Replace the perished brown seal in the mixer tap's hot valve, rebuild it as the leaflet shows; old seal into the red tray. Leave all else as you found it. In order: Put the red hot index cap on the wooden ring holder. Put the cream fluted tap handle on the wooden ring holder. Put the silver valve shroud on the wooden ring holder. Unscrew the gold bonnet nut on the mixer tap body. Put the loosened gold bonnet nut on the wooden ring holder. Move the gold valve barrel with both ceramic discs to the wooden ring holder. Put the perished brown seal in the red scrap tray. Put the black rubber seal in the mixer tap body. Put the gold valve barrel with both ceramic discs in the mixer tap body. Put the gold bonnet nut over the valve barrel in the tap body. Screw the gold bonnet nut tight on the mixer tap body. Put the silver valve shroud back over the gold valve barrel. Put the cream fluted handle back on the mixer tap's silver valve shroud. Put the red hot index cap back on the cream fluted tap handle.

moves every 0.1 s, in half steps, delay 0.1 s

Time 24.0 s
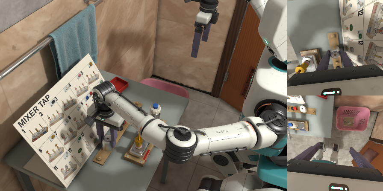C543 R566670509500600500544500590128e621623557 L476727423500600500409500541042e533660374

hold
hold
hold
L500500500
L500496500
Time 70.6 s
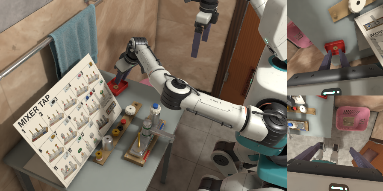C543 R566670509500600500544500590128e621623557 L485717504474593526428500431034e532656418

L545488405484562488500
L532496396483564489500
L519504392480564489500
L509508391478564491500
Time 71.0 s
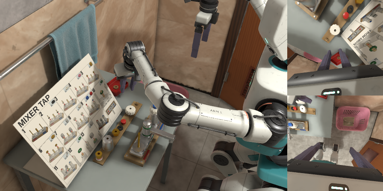C543 R566670509500600500544500590128e621623557 L491715482493597522404499471034e529656401

L499512390480562495500e500498453
L491516390479562499500
L482522393479562502500
L475532400480558501500
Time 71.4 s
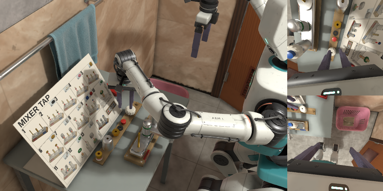C543 R566670509500600500544500590128e621623557 L490718459500600508402499518034e530657390

L479538426485542502500
L484536455490526502500
L492522479496514502500
hold
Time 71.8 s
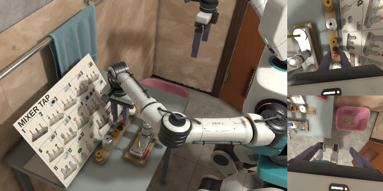C543 R566670509500600500544500590128e621623557 L486725447501600500409500540034e530660386

hold
hold
hold
L500524500
L500544500e500510497
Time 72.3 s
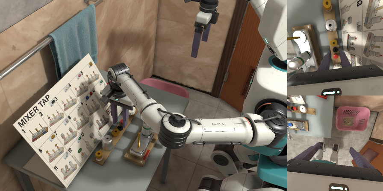C543 R566670509500600500544500590128e621623557 L486729447500600500409500541034e530661386

L500538500
L500518500
hold
hold
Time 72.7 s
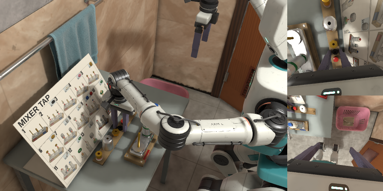C543 R566670509500600500544500590128e621623557 L486732447500600500409500540034e530662386

L500500500500500500466
hold
hold
hold
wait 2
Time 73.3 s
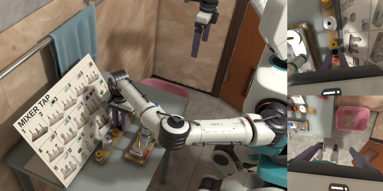C543 R566670509500600500544500590128e621623557 L486732447500600500409500540024e530662386

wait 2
L500474500
L501448499
L508428488499504501500
L517422473500508500500
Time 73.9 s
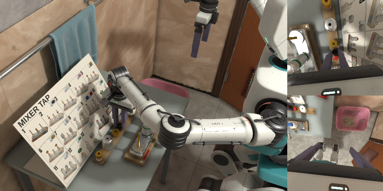C543 R566670509500600500544500590128e621623557 L487723446500600500409500542024e530658385

L527422457500512500500
L535428445499516499500
L540434436499518499500e525474438
L543440431500518497500
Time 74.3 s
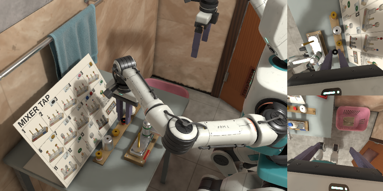C543 R566670509500600500544500590128e621623557 L494707435499600500414499552024e534652372

L546448428500518497500
L546458428499518499500
L540478436499514499500
L531496452499510499500
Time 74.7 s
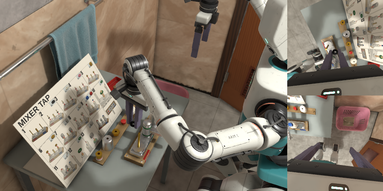C543 R566670509500600500544500590128e621623557 L502698421499600500421499561024e541652358

L518508475499506499500
L505512491
hold
L500504500
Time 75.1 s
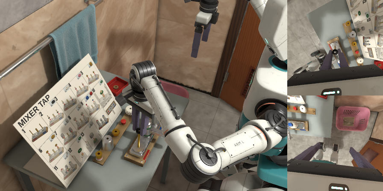C543 R566670509500600500544500590128e621623557 L505699416499600500423500564024e543654355

hold
hold
L499506501
L500510503501498499500
L501510501501484499500
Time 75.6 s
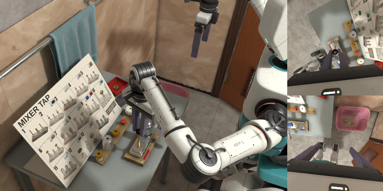C543 R566670509500600500544500590128e621623557 L505701417500600500423500563024e543654355

L501508499500470500500
L500508500500466500500e503496497
L500508500500466500500
L500504500500478500500
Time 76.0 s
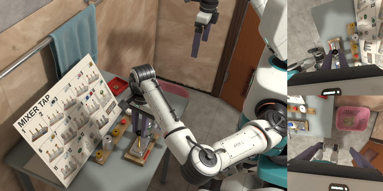C543 R566670509500600500544500590128e621623557 L506702417500600500410500543024e543654354

L500502500
hold
hold
L500516500
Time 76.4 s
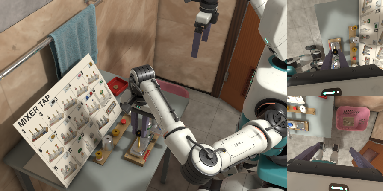C543 R566670509500600500544500590128e621623557 L506703417500600500408500540024e543654354

L500534500
L500554500
L500566500
L500564500
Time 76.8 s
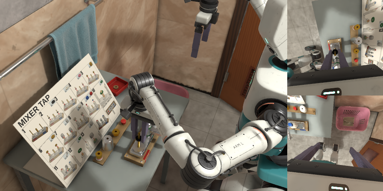C543 R566670509500600500544500590128e621623557 L506713417500600500408500540024e544658353

L500552500
L500534500
L500518500
L500506500
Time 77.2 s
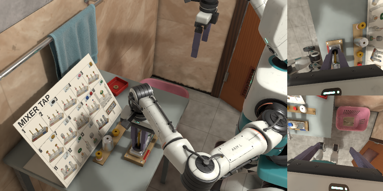C543 R566670509500600500544500590128e621623557 L506721417500600500408500540024e544660352

hold
hold
L500502500500500500515
L500502500500500500512
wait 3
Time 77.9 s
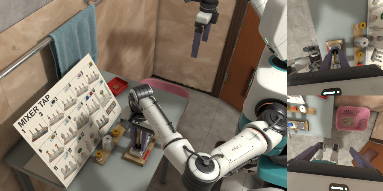C543 R566670509500600500544500590128e621623557 L506722417500600500408500540036e544660352

hold
L499492501
L499476501
L500452500e500482503
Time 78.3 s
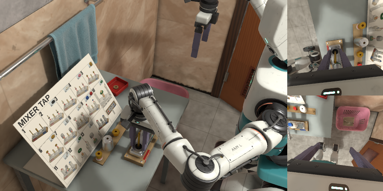C543 R566670509500600500544500590128e621623557 L506718417500600500408500540036e544660352

L500430500e499472507
L500418500e496468513
L500416500
L483436495
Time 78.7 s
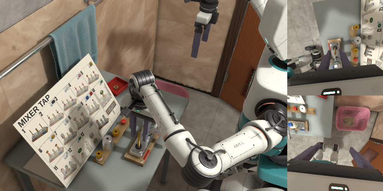C543 R566670509500600500544500590128e621623557 L506702417500600500408500540036e544654354

L451470488
L427502484
L419524482
L417536480
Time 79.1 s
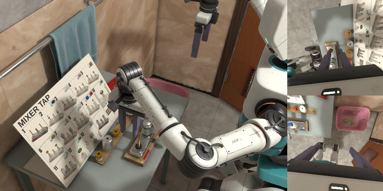C543 R566670509500600500544500590128e621623557 L492701413501600501408500540036e540653359

L419542482
L420548483
L423552483
L437552485
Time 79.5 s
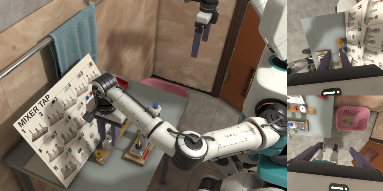C543 R566670509500600500544500590128e621623557 L473712409501600501408501540036e535656368

L457546490e489508523
L477532495
L491514497
hold
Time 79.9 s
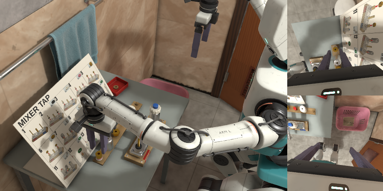C543 R566670509500600500544500590128e621623557 L469717408500600500408500540036e534657371

hold
hold
L499520501
L497538500
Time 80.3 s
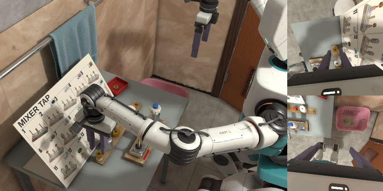C543 R566670509500600500544500590128e621623557 L469720408500600500408500540036e534658371

L499550499
L500550500
L500536500
L500520500
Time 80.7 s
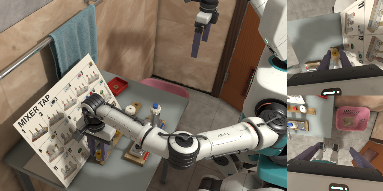C543 R566670509500600500544500590128e621623557 L469729408500600500408500540036e534662370

hold
hold
hold
L500500500500500500464
hold
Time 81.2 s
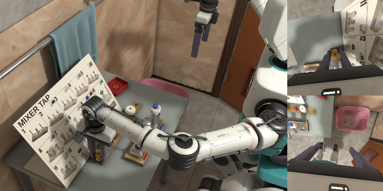C543 R566670509500600500544500590128e621623557 L469729408500600500408500540036e534662370

hold
L500500500
hold
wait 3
L500484500
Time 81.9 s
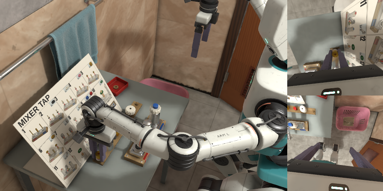C543 R566670509500600500544500590128e621623557 L469729408500600500408500540023e534662370

L503466500
L521446506500504500500
L543432510499508499500
L560428512499514499500e519468468
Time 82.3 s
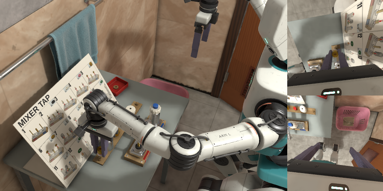C543 R566670509500600500544500590128e621623557 L473719409500600500410500543023e535659367

L570432516501516499500
L576436516500518497500
L578438518500518497500
L581444518500518497500
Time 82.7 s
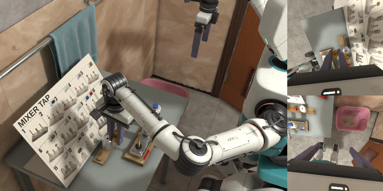C543 R566670509500600500544500590128e621623557 L489704413499600500416499554023e540654360

L581450518500518497500
L570468516500516497500
L554488512500510497500
L530504506
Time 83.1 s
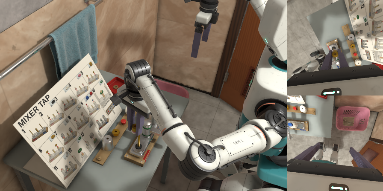C543 R566670509500600500544500590128e621623557 L504697416500600500422500563023e543653356

L509510503500502500500
L501508501
hold
hold
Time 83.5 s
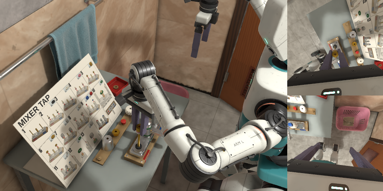C543 R566670509500600500544500590128e621623557 L506699417500600500423500564023e543653355

hold
L499504499
L499508499
L499510499500498500500
L500510500500490500500
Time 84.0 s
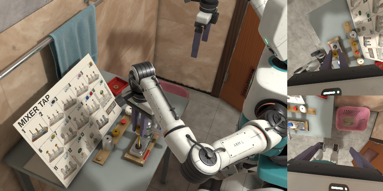C543 R566670509500600500544500590128e621623557 L505700416500600500423500563023e543654355

L500510500500482500500
L500512500500478500500
L500510500500478500500e503494497
L500510500500478500500
